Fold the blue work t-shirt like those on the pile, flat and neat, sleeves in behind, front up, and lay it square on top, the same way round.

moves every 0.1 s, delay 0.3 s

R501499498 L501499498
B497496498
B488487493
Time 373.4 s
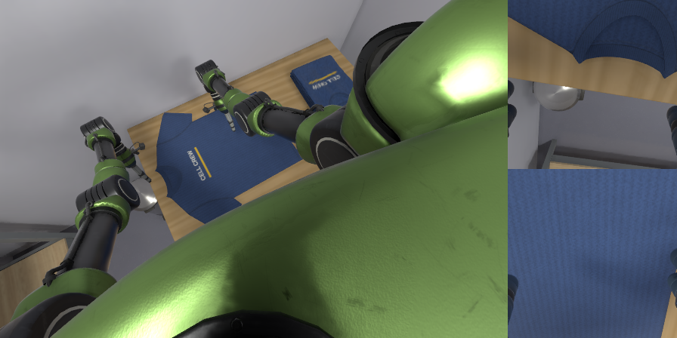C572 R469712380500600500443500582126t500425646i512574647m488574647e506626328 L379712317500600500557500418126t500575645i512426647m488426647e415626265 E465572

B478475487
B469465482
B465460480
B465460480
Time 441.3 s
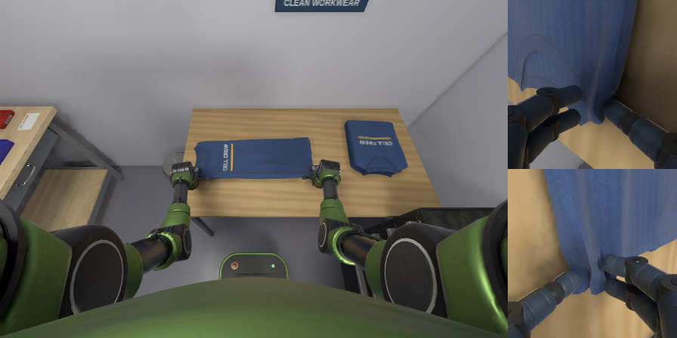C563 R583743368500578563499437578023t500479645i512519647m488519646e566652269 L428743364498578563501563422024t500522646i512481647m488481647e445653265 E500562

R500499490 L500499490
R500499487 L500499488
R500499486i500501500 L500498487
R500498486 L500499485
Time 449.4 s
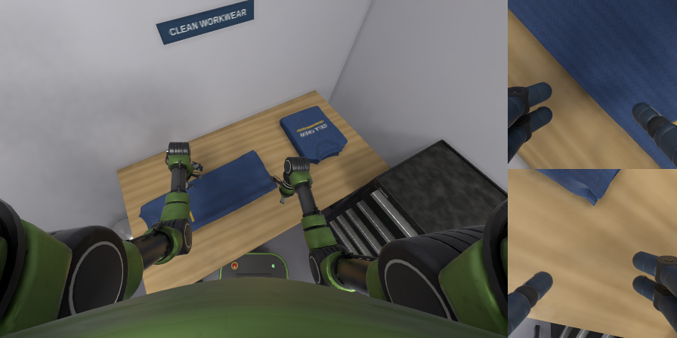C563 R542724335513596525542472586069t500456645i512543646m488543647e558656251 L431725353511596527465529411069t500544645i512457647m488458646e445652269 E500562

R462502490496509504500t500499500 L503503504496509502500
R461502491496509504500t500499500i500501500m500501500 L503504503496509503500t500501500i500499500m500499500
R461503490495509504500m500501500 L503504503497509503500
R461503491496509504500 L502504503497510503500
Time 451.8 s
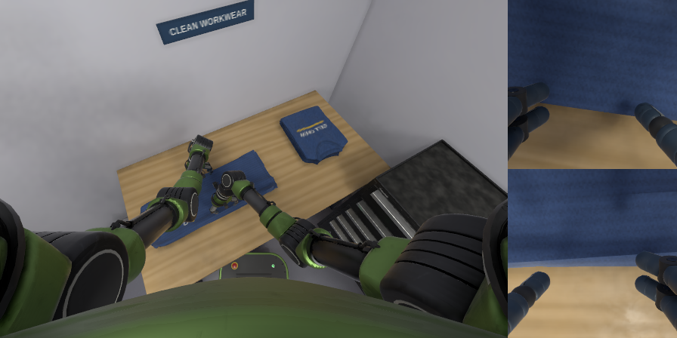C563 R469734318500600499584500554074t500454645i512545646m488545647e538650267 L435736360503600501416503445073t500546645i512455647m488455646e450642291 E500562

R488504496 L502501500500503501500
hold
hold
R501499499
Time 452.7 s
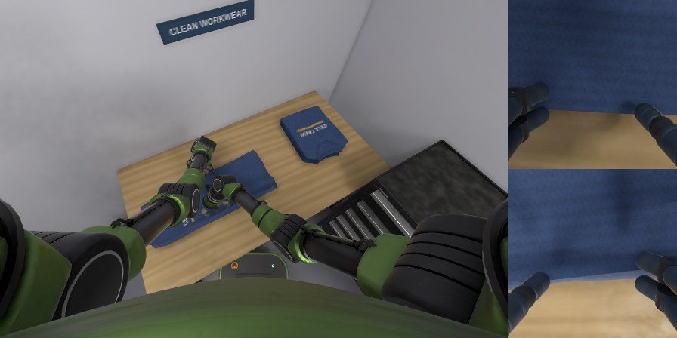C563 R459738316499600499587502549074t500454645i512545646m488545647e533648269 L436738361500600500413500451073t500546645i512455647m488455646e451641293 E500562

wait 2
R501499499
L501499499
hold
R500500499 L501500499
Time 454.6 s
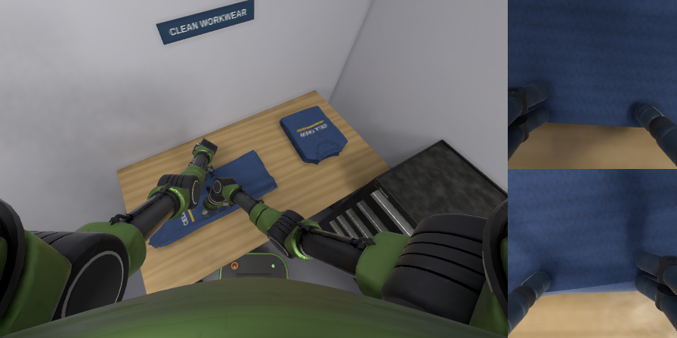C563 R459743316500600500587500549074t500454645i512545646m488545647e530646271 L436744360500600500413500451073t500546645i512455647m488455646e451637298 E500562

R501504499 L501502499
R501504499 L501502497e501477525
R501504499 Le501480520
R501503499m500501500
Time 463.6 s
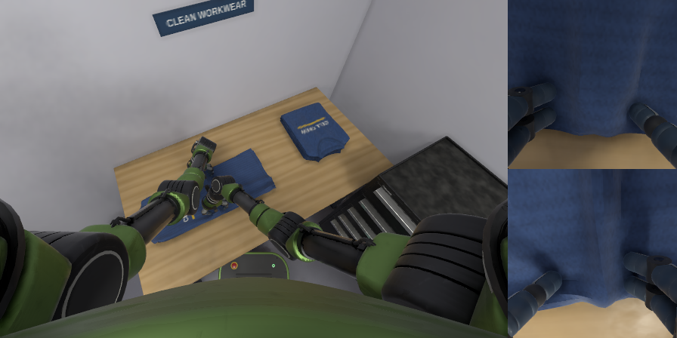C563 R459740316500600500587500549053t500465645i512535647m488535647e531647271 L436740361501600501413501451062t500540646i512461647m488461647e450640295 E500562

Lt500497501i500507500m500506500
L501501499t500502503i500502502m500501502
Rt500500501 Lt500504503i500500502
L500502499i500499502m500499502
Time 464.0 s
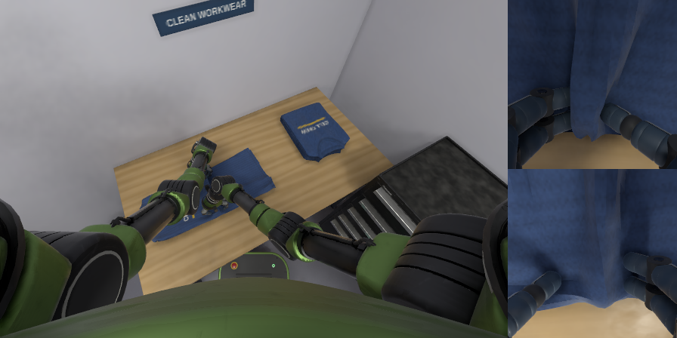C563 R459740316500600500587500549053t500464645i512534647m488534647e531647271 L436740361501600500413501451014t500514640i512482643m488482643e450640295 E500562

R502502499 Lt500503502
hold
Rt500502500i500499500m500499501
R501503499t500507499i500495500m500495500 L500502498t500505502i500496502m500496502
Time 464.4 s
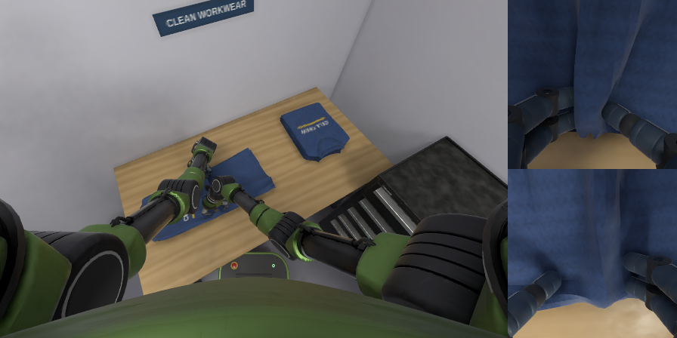C563 R459740316500600500587500549053t500464646i512534647m488534646e531647271 L436740361501600501413501451015t500516643i512484645m488484644e450639296 E500562

Rt500516496i500488498m500489498 Lt500511502i500490502m500490502
Rt500521494i500483497m500483497 Lt500515502i500485502m500485502
R501503498t500515496i500487498m500486498 Lt500515501i500485501m500485501
Rt500506499i500493499m500493499 Lt500513501i500486501m500486501
Rt500499502i500497501m500497501 L501502497t500510501i500488501m500488501
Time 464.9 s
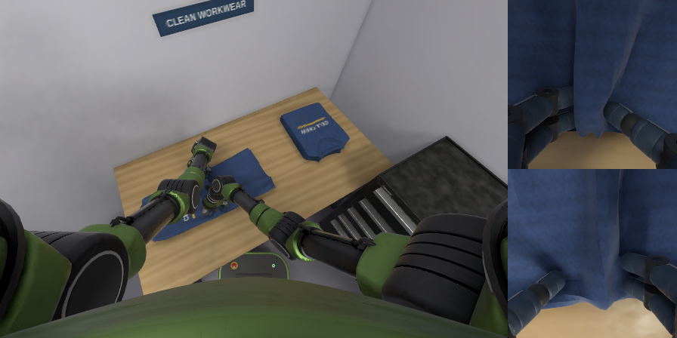C563 R459740317500600500587500549044t500470645i512531646m488531646e530647271 L436740362501600501413501451020t500519644i512482645m488482645e450639296 E500562

Rt500497502i500499501m500500501 Lt500508501i500490501
R501502498t500497502i500500501 Lt500506501m500493501
Rm500500501
Rt500498502i500501501m500501501 Lt500493499i500505500m500505500
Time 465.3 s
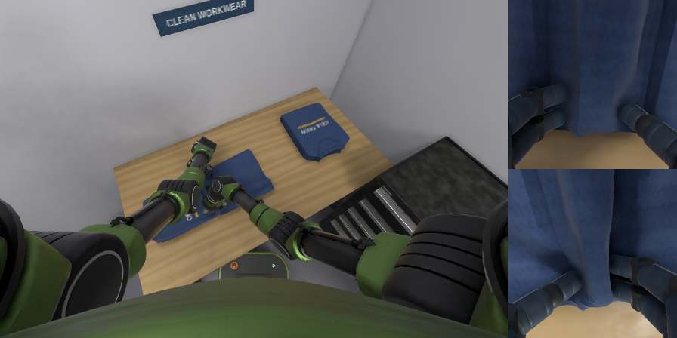C563 R459740316500600500587500549021t500482642i512520645m488520644e531647271 L436740361500600501413501451046t500533645i512469646m488469646e450639296 E500562

Rt500498501 Lt500483496i500513498m500513498
Rt500498501 Lt500474493i500520496m500520496
Rm500501501 Lt500478493i500519495m500519495
Rt500498501i500501501 Lt500489497i500511498m500511498
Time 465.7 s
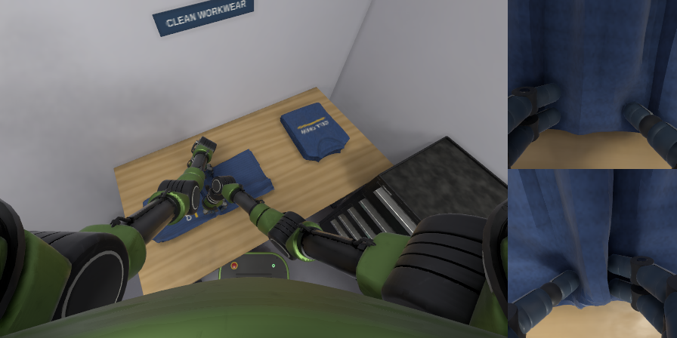C563 R459740316500600500587500549023t500480644i512520645m488521645e531647271 L436740361500600501413501451053t500536645i512465646m488465646e450640295 E500562

Rt500496501i500502501m500503501 Lt500500501i500502500m500502500
Rt500493501i500506501m500506501 Lt500511505i500493503m500493503
R502502498t500491501i500509501m500508501 Lt500517506i500487504m500487504
Rt500491501i500509501m500509501 Lt500517504i500487503m500486503
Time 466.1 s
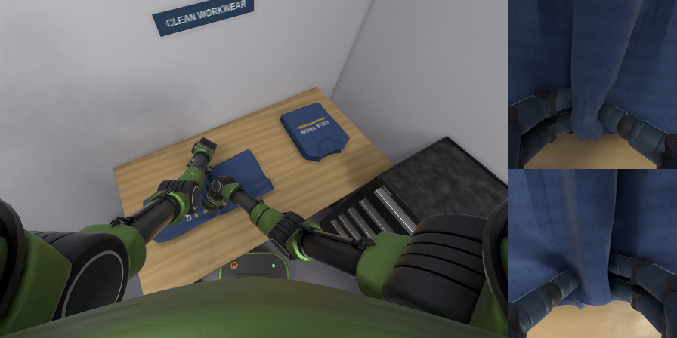C563 R459740316500600500587500549024t500480644i512520645m488521645e531647271 L436740361501600500413501451012t500512639i512483643m488483643e450639295 E500562

Rt500492501i500509501m500509502 Lt500515503i500487503m500487503
Rt500493501i500508501m500508502 Lt500512502i500490502m500490502
R502503499i500507501 Li500491501m500492501
Rt500499500i500502501m500503501 Lt500502501i500497501m500497501
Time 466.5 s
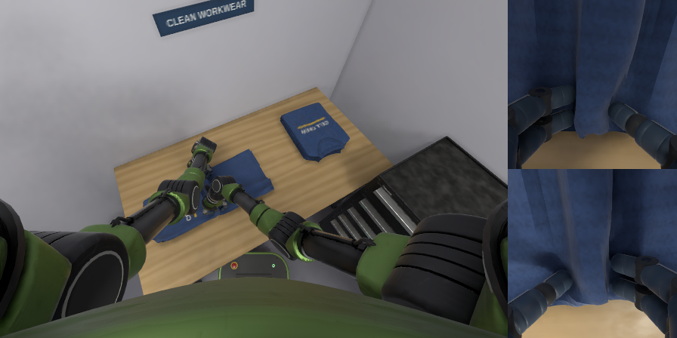C563 R459740316500600500587500549035t500473645i512525646m488525645e531647271 L436740361500600501413501451031t500525644i512476646m488476645e450640295 E500562

Rt500506499i500496500m500497500 Lt500493498i500505499m500505499
R502503499t500515496i500490498m500490498 L500502498t500482495i500515497m500515497
Rt500522493i500484496m500484496 Lt500471490i500523494m500523494
Rt500520493i500484496m500484496 Lt500473489i500522493m500522493
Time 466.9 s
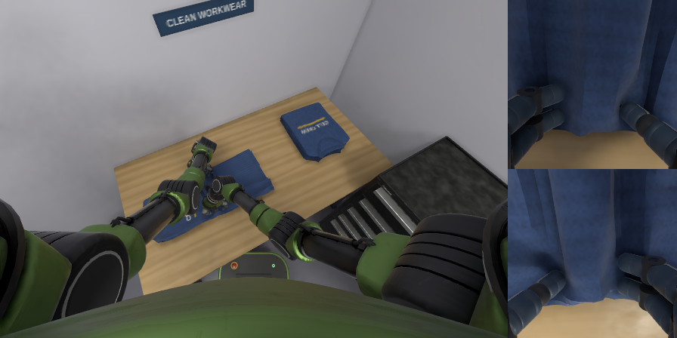C562 R459740316500600500587500549044t500468646i512530646m488528646e531647271 L436740361500600501413501451047t500533646i512469647m488469647e450640296 E500562

Rt500512497m500489498 L500501498t500484494i500515496m500515496
Rt500502501i500496500m500495500 Lt500496501i500506500m500506500
R501501498t500498503i500500502m500499502 L501501498t500502503i500502501m500502501
R501502498t500497503i500502503m500500502 Lt500503504i500500502m500500502
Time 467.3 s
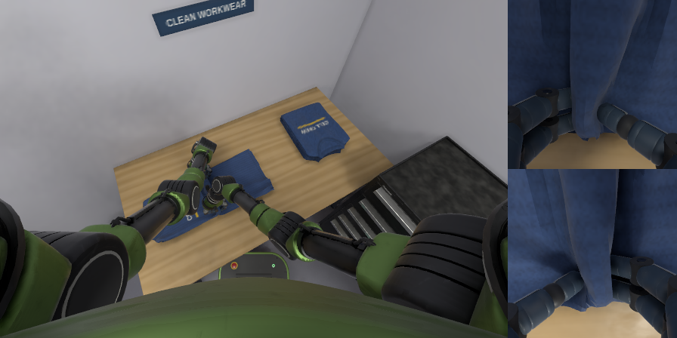C563 R459740316500600500587500549013t500487640i512517643m488517643e531647270 L436740361501600500413501451005t500509638i512487642m488487642e450640295 E500562

Rt500496502 Lt500504503
Rm500500501 L500502499t500504503i500499502m500499502
Rt500498501i500502501 L500503498m500498501
Rt500498501m500501501 Lt500503502i500498501m500498501
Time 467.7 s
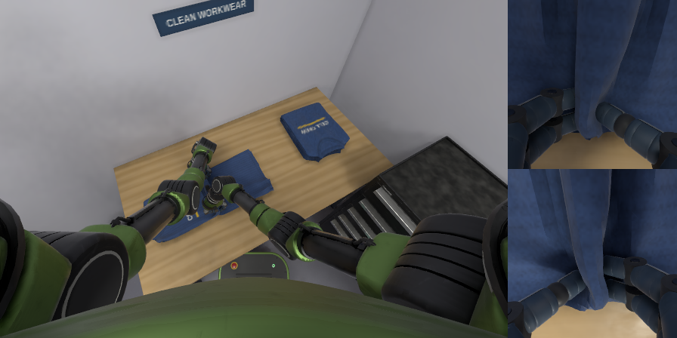C563 R459740316500600500587500549011t500486643i512514644m488515645e531647271 L436740361500600501413501451006t500511641i512488644m488487644e450639295 E500562

Rt500497501i500504501m500502501 L500503498t500504502i500497501m500497501
Rt500495502i500506502m500505502 Lt500508502i500493501m500493501
Rt500493502i500508502m500507502 L500502498t500511502i500490502m500490502
Rt500493502i500508502m500508502 Lt500511502i500490502m500490502
R502503498t500493501i500509502m500508502 Lt500511502i500490502m500491502
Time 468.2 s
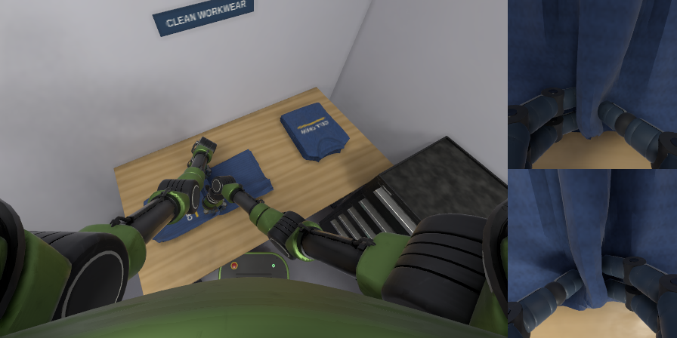C562 R459740317500600500587500549015t500483644i512515645m488516645e530647271 L436740361500600501413501451008t500513643i512487645m488487645e450639296 E500562

R502502498t500494501i500509502m500508502 Lt500509502i500491502m500492502
Rt500494501i500509502m500508502 Li500492502m500492502
Rt500499500i500504501m500504502 Lt500502501i500497501m500497501
Rt500505499i500498500m500499500 Lt500495499i500503500m500503500
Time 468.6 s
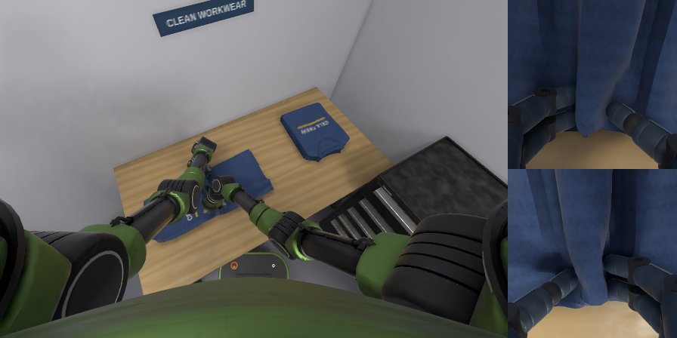C562 R459740317499600500587500549023t500478645i512519646m488519645e531647271 L436740361500600501413501451024t500521644i512481646m488480646e450639296 E500562

Rt500513496i500491498m500492498 L501502498t500485495i500511497m500511497
Rt500519493i500486496m500487496 Lt500477491i500518494m500518494
R502503499t500519492i500485495m500485496 Lt500478491i500518494m500518494
Rt500515494i500487496m500487496 L500501498i500513496m500514496
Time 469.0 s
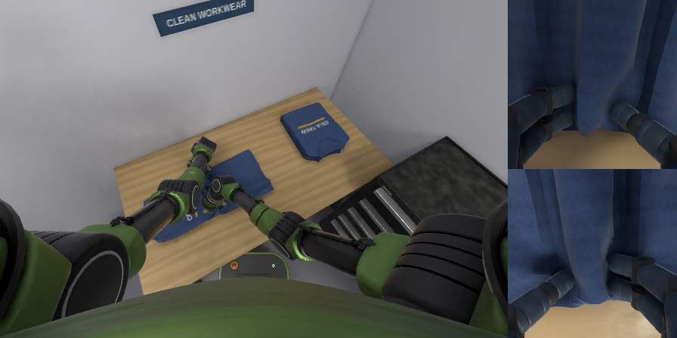C563 R459740316500600500587500549026t500477645i512521646m488521646e531647271 L436740362500600501413501451027t500523645i512478646m488478646e450639296 E500562

Rt500508497i500492498m500491498 Lt500493498i500508498m500508498
R501502498t500503500i500497500m500496500 L500501498t500497501i500504500m500504500
Rt500500501i500499501m500499501 L500502498t500500502i500502501m500502501
Rt500499502i500501501m500500501 Lt500502502i500500501m500500501
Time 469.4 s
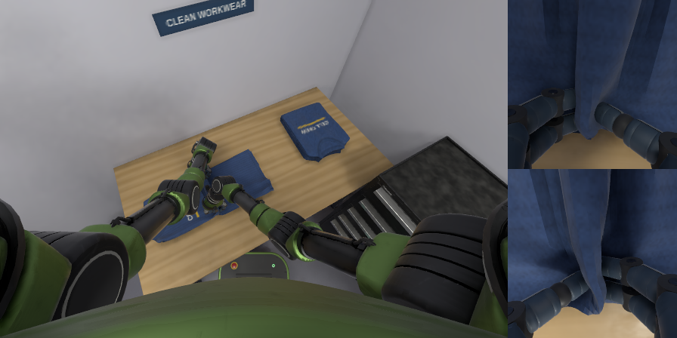C563 R459740316500600500587500549004t500490641i512511643m488512643e531647271 L436740361501600500413501451003t500509640i512489644m488489644e451639295 E500562

Rt500499501m500500501
Ri500501501 Lt500502501
Ri500500501 Lt500504503i500497502m500497502
Rt500506498i500496499m500495499 L500502498t500502501i500499501m500499501
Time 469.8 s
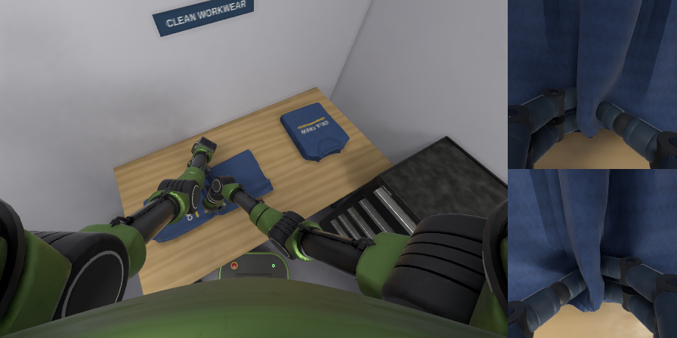C563 R459740317500600500587500549007t500488643i512511644m488512644e530647271 L436740361500600501413501451005t500511643i512488645m488488645e450639296 E500562

Rt500513494i500491496m500490497 Lt500496499i500503499m500503499
Rt500514494i500490496m500489497 Lt500493497i500506498m500506498
Rt500514493i500489496m500489496 Lt500493497i500506498m500506498
Rt500523487i500482492m500482492 Lt500486494i500512496m500512496
Rt500524486i500481491m500480491 Lt500479488i500518492m500518492
Rt500525485i500481490 Lt500475485i500521490m500521490
R502502498 Lt500475485m500521490
Rm500481491 Lt500475485i500521490
Ri500481491
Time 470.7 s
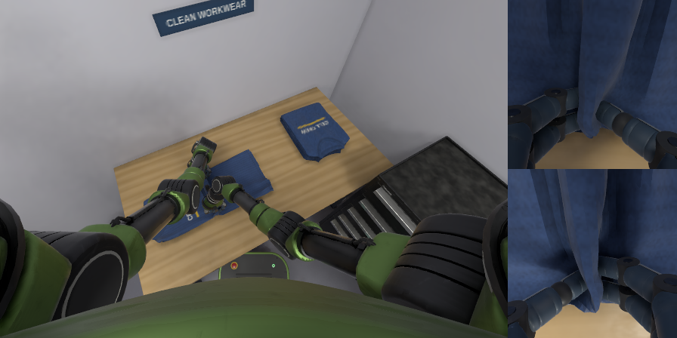C563 R459740316500600500587500549002t500490642i512509644m488509643e530647271 L436740361501600501413501451002t500510642i512490644m488490644e450639296 E500562

hold
R502503498
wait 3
R502501498 L500500498e500494504
R502495498e499490501 L500494498e500488504
R501485498e499482501 L500484498e500480504
R501476498e500476500 L500475498e500475501
R501470498e500473500 L501469498i500521489m500521489e500473500
R501472498e499472502 L501471497m500522489e500470503
R501479499i500480490e498476503 L501478498t500476485e500473506
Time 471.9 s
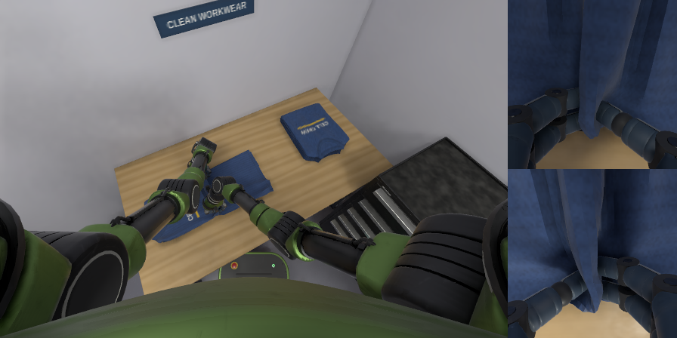C563 R459741316500600500587500549002t500490642i512509644m488509644e531647271 L436741361501600500413501451002t500509642i512490645m488490645e451639295 E500562

hold
R501496500
Rt500525485
hold
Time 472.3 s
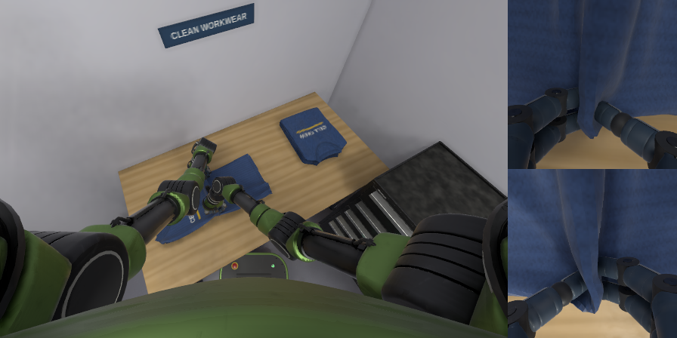C563 R459741316500600500587500549002t500490642i512509644m488510644e531647271 L436741361501600500413501451001t500508642i512490645m488490645e451639295 E500562

hold
hold
hold
R503496500 L500496498
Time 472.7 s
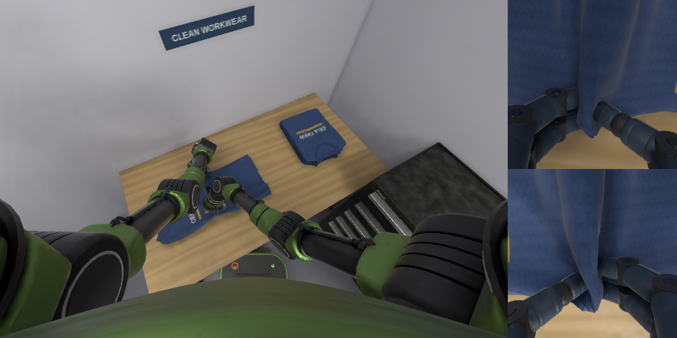C563 R459741316500600500587500549002t500490642i512509644m488510644e531647270 L436741360501600500413501451001t500508641i512490645m488490645e451639295 E500562

R504493501m500480491 L498493497501500499500
R504491501500500501500 L498491497501500497500
R503490499 L499490497502500496500
R501489499499500501500 L500488498502500496500
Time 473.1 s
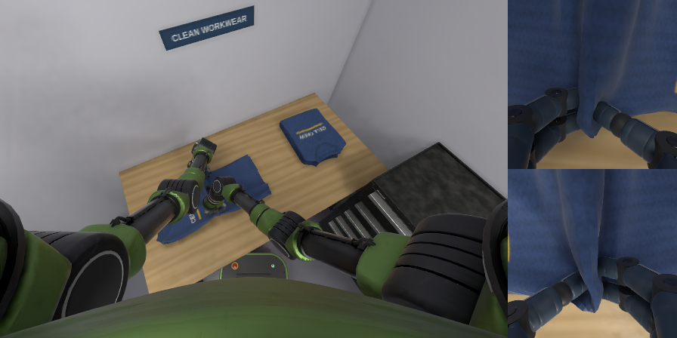C563 R459741316500600500587500549002t500490642i512509644m488510644e531647271 L436741361501600500413501451001t500508641i512490645m488490645e451639295 E500562

R501488499499500501500m500480490 L500487498503500496500
R501487499499500502500 L500487499503500495500t500477486
R501486499 L500486499503500495500
R501485499 L500485499503500494500
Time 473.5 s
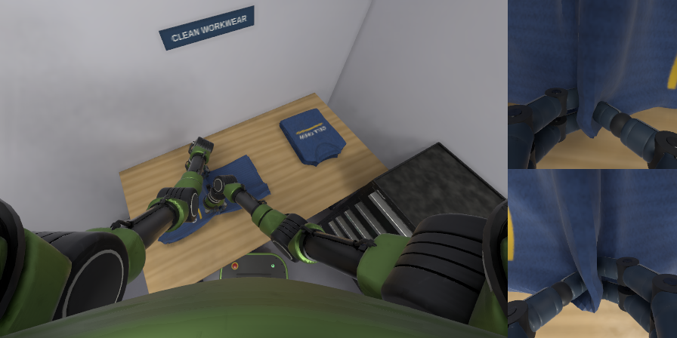C563 R460738316499600500587501549002t500490642i512509644m488509644e533648269 L435738360504600502413505451000t500508641i512490645m488490645e449643289 E500562

R501484499500500501500 L500484499503500494500
R501483499 L500484498504500493500
R501483499 L500483498504500493500
R501482499 L500482498504500493500
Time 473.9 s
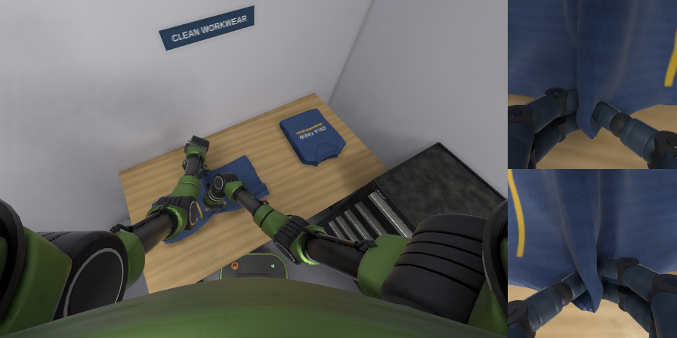C563 R460734316497600499587503549002t500490642i512509644m488509644e535649268 L435734360510599505413511451000t500508641i512490645m488490645e448646284 E500562

R501482499 L500480499504500493500
R501480499 L501480499504500493500
R501480499 L500480499504500493500
R501479499500500499500 L500480499504500492500
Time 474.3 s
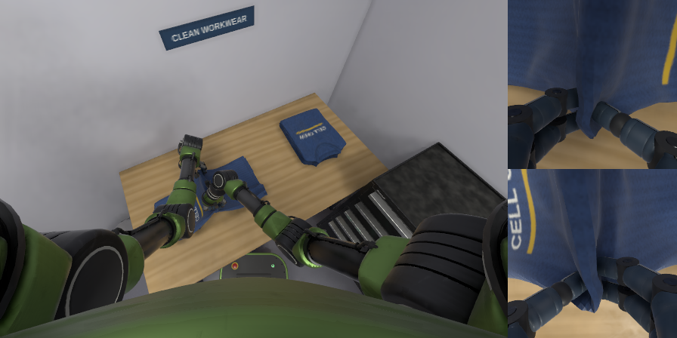C563 R460728316497600499587504549002t500490642i512509644m488509644e536650266 L435728360518598510415521452000t500507641i512490645m488490645e447648279 E500562

R501479498501500498500 L500479498505500492500
R500478498501500498500 L500478498505500491500
R501478498501500498500 L500478498505500491500
R501477499501500498500 L500477499505500491500
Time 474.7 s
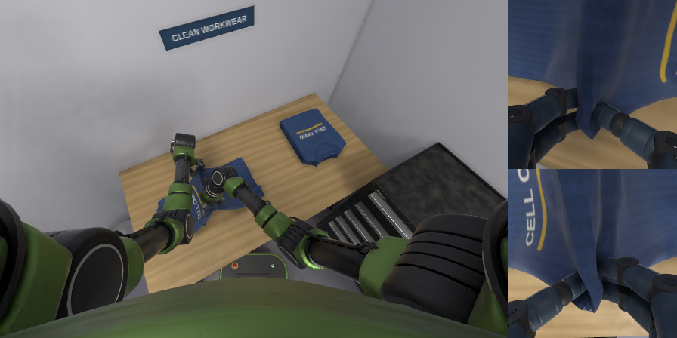C563 R460721316497600499587503549002t500490642i512509644m488509644e538651265 L435721360527595515417531453000t500507641i512490645m488490645e446650275 E500562

R501477499502500497500 L500477499505500491500
R500477499502500497500 L500477499505500491500
R500477499502500496500 L500477498505500491500
R500477499503500496500 L500477499505500490500
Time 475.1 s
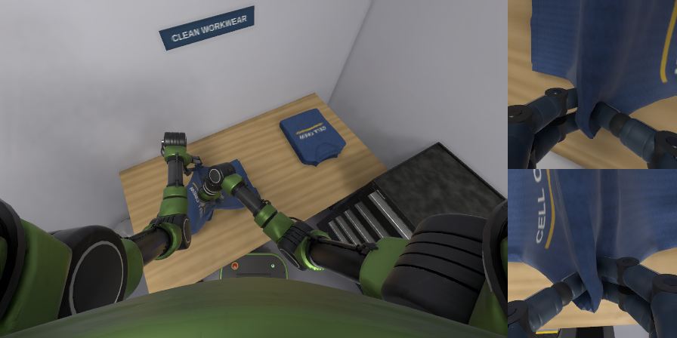C563 R460714316499600500587501549002t500490642i512509644m488509644e538651265 L435714360536591521421542455000t500507641i512490645m488490645e445651271 E500562

R500476499503500496500 L500477498506500490500
R501477498504500496500 L500477499506500490500
R501476498504500495500 L500477498506500490500
R501477498505500495500 L500477499505500490500
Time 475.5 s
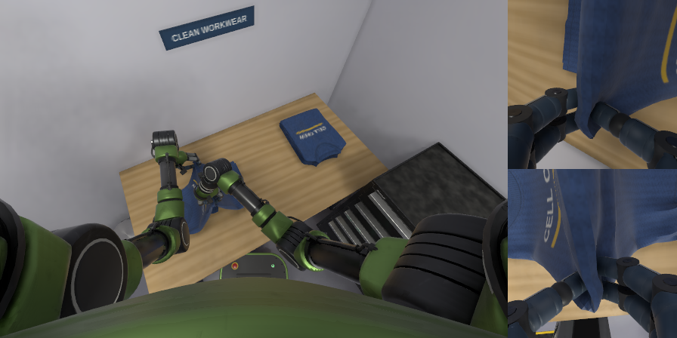C563 R460706316503600503587496549002t500490642i512509644m488509644e537651264 L435706360546585526426553458000t500507641i512490645m488490645e443652269 E500562

R500477499504500495500 L500478498505500489500
R500478499505500495500 L500478499506500489500
R500477499505499495500 L500478499506500490500
R501478498506499495500 L500478499506500490500
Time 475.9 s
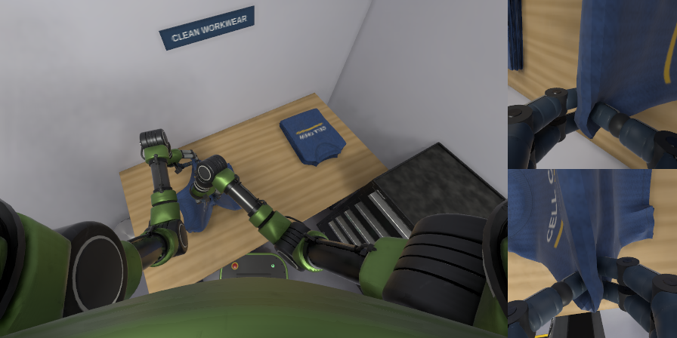C563 R460698316509599508587489548002t500490642i512509644m488509644e536650264 L435698360556577532433564462000t500506641i512490645m488490645e442652267 E500562

R501478498506499495500 L500479498506500490500
R501479498506499495500 L501479498505501490500
R500479498506499494500 L501480498505501490500
R500480498507499495500 L501480499505500491500
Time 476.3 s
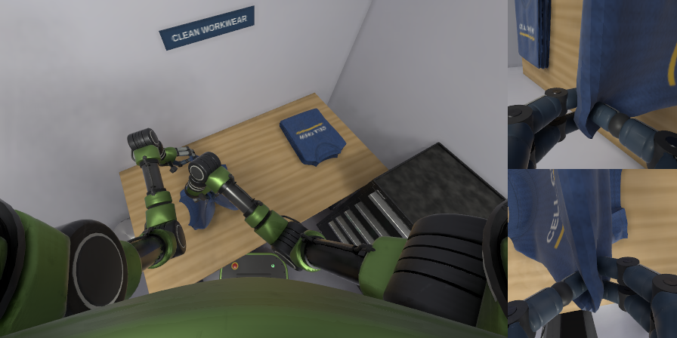C563 R460691316514598514586481548002t500490642i512509644m488510644e534650264 L435691360564567537441574467000t500506640i512490645m488489645e441653266 E500562

R501480498507499495500 L500481499505500492500
R501481498507499495500 L500481499504500492500t500479488
R501481498506499495500 L501481499504500493500
R501482498506499495500 L501482499504500493500
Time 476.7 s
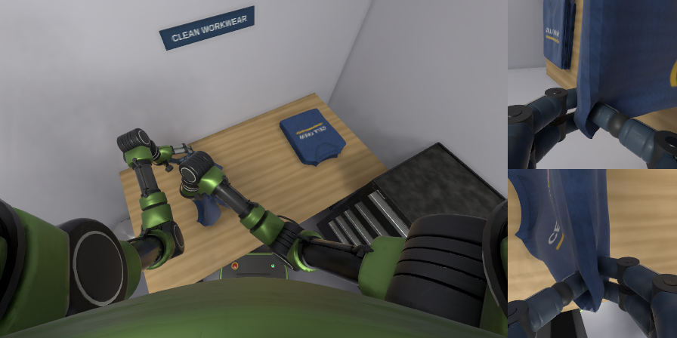C563 R460684316520596521584472547002t500490642i512509644m488510644e531649264 L435684360572557540450582472000t500506640i512490645m488489646e439653265 E500562

R500483498506499496500 L501483499504500494500
R500484498506499496500 L501484498503500494500
R501485498506499496500 L500484498503500494500
R501485498506499496500 L501485499503500495500
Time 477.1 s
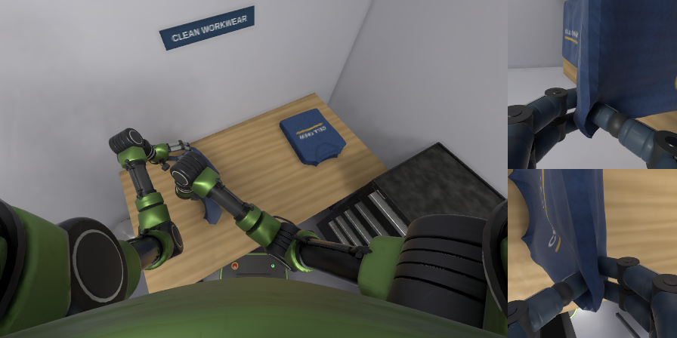C563 R460678316525592529581464546002t500491642i512509644m488510645e529648263 L435678360576549543458587476000t500505640i512490645m488489646e439653265 E500562

R501486498505499496500 L501486499503500495500
R501486498505499497500 L501487499502500496500
R501487498505498497500 L501488499502500496500
R501489498505498497500 L501489499502500497500
